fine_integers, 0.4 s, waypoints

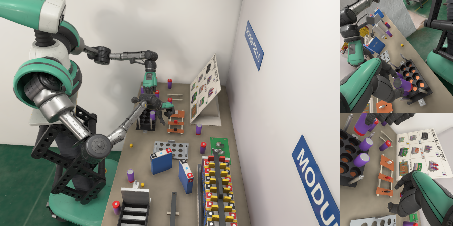R 505 -96 914, 21 -17 -96, 65 76 1, 24, tips 15 20 124, 15 74 126, 7 44 74, -10 40 66, -21 39 59. L 430 94 943, -1 0 -100, 26 97 0, 15, tips 15 -24 124, 16 -63 125, 7 -46 63, -10 -43 56, -22 -42 51. Base. Camera 322 -1040 1785, 16 74 -65, 98 -20 1
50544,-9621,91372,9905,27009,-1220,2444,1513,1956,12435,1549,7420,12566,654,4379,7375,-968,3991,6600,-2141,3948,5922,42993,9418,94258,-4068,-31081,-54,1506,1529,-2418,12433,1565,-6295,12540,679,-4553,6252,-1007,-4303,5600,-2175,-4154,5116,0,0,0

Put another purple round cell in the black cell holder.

52683,-13890,90222,7519,27703,-896,2377,1501,2003,12434,1550,7421,12564,654,4382,7388,-972,3982,6601,-2114,3943,5861,42998,9398,94335,-4079,-31097,-47,0,1706,-4285,11950,1778,-4497,11909,679,-4555,6244,-1019,-4332,5578,-2138,-4152,5117,14,10,2
